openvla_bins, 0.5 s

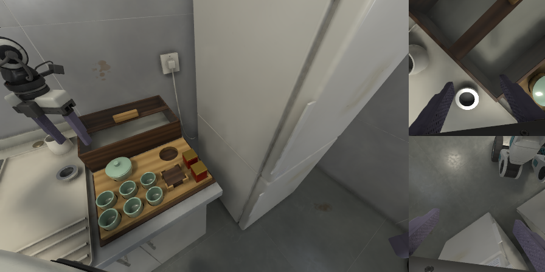R 358 173 217, 0 72 69, -97 -16 17, 128. L -421 13 506, 1 72 69, 100 4 -5, 79. Base. Camera 1275, 0 -72 -69

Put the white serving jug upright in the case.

128 128 128 128 128 128 255 44 106 158 127 165 165 157 128 128 128
